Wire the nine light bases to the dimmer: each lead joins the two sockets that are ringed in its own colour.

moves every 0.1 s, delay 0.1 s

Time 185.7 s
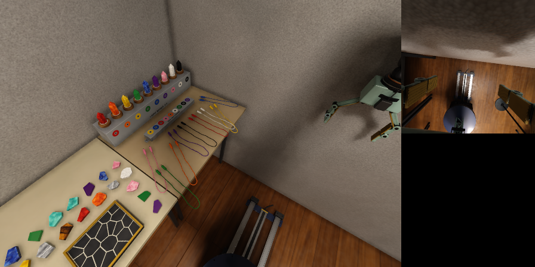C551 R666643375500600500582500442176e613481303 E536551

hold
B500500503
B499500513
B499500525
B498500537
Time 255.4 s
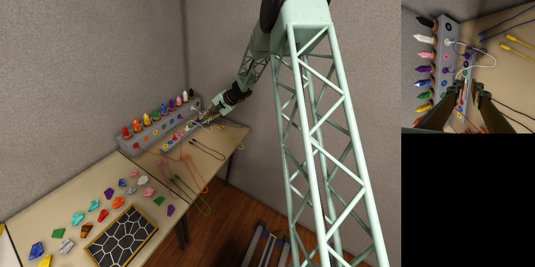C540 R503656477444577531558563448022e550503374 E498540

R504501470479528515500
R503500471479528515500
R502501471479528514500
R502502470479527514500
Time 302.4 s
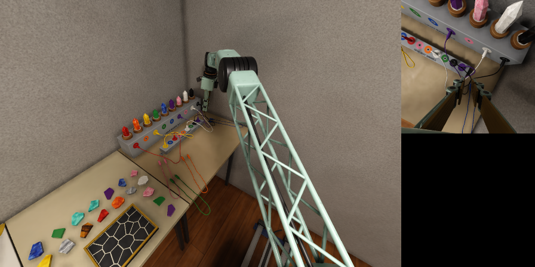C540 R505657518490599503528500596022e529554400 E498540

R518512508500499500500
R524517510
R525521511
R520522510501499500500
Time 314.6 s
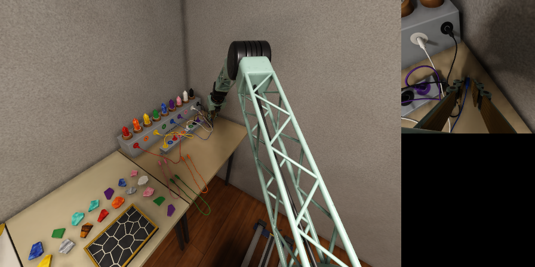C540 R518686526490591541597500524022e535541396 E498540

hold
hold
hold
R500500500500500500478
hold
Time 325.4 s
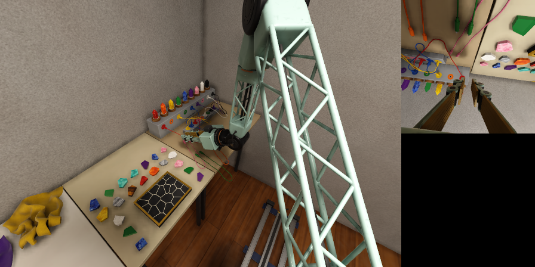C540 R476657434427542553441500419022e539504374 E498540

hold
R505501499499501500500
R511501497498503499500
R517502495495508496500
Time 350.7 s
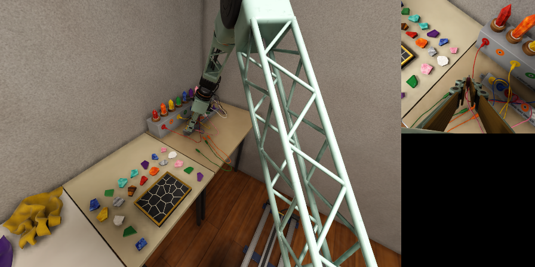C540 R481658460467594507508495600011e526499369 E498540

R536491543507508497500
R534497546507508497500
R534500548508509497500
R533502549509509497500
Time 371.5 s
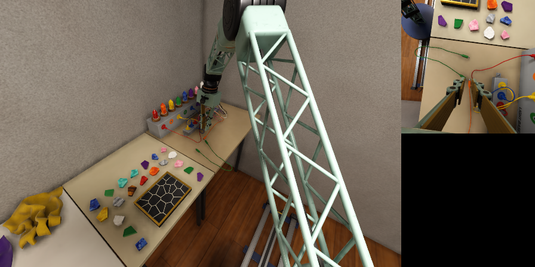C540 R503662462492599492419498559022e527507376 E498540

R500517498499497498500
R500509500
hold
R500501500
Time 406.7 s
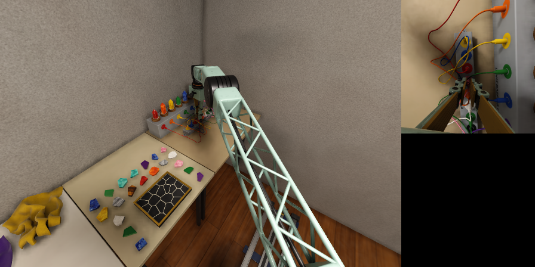C540 R492676515500600499433501574017e516572402 E498540

R500499500
R500494500
R500486500
R500473500
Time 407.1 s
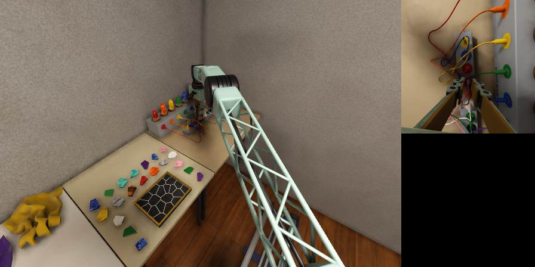C540 R492675515500600500433500574022e516571402 E498540

R500464500
R500464500
R502471498
R511480492
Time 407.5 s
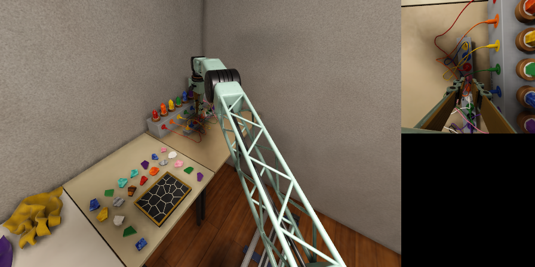C540 R492662516500600500433500574022e517564401 E498540

R521484485500500500540
R530487479500500500540
R535489475499500500540
R540490471499500500540
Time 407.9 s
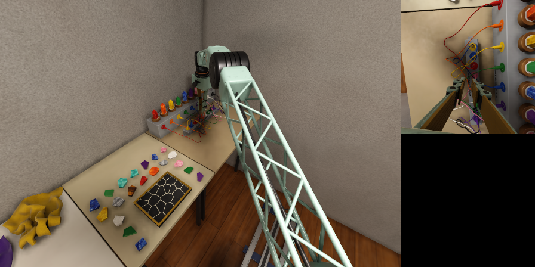C540 R499655511500600500433500574022e521546396 E498540

R545490469499500500538
R545490468
R543491470
R535493475
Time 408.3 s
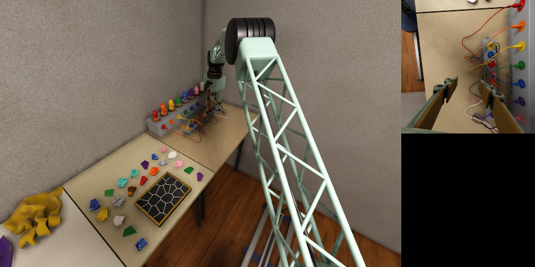C540 R519651497499600501433499574070e533523387 E498540

R524495483
R513498491
R506500497
hold
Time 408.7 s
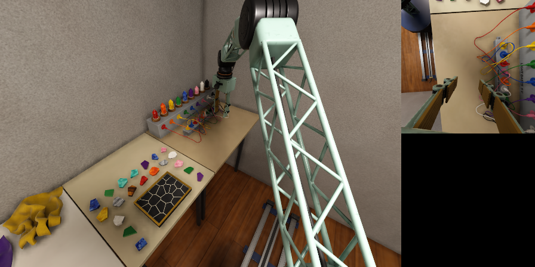C540 R531648488499600501433499574070e539513381 E498540

hold
hold
hold
hold
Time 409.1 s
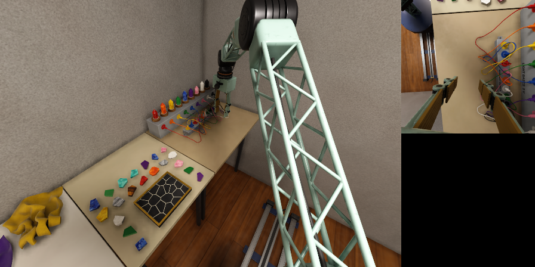C540 R531648488500600499433500574070e539514382 E498540

hold
hold
hold
hold
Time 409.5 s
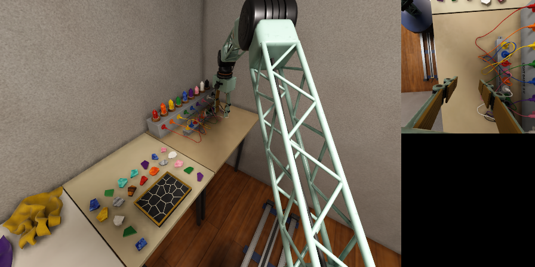C540 R531648488500600499433500574070e539514382 E498540

hold
hold
hold
hold
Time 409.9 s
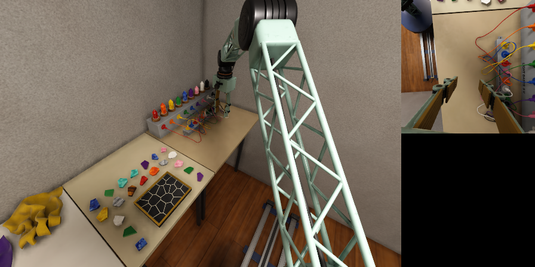C540 R531648488500600499433501574070e539514382 E498540

done
